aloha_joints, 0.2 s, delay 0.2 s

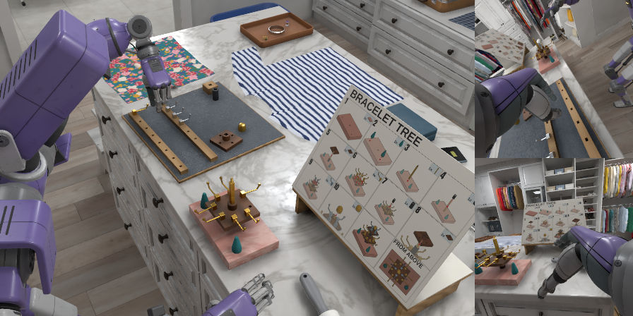R joints 19 64 9 120 -77 34 -172, 474 -220 1041, 20 74 -64, 91 11 41, 96, tips 15 -12 123, 21 106 124, 4 106 125, -13 107 122. L joints 136 100 -98 92 124 -92 -68, 338 464 1042, -5 -4 -100, -42 91 -2, 11, tips 14 -29 124, 15 -65 126, 7 -44 74, -10 -41 66. Torso joints 428. Base. Camera 388 -826 1904, 11 76 -64, 99 -15 0
[2.373, 1.744, -1.717, 1.604, 2.169, -1.601, -1.182, 0.11, 0.014, -0.029, 0.124, 0.015, -0.065, 0.126, 0.007, -0.044, 0.074, -0.010, -0.041, 0.066, 0.328, 1.126, 0.161, 2.097, -1.346, 0.600, -3.009, 1.00, 0.015, -0.012, 0.123, 0.021, 0.106, 0.124, 0.004, 0.106, 0.125, -0.013, 0.107, 0.122, 0.428, 0.000, 0.000, 0.000]

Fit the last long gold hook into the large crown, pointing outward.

[2.269, 1.692, -1.751, 1.142, 2.168, -1.777, -1.553, 0.11, 0.015, -0.029, 0.124, 0.015, -0.066, 0.126, 0.006, -0.044, 0.073, -0.010, -0.041, 0.066, 0.328, 1.126, 0.161, 2.097, -1.346, 0.601, -3.009, 1.00, 0.015, -0.012, 0.123, 0.021, 0.106, 0.124, 0.004, 0.106, 0.125, -0.013, 0.107, 0.122, 0.428, 0.000, 0.000, 0.000]
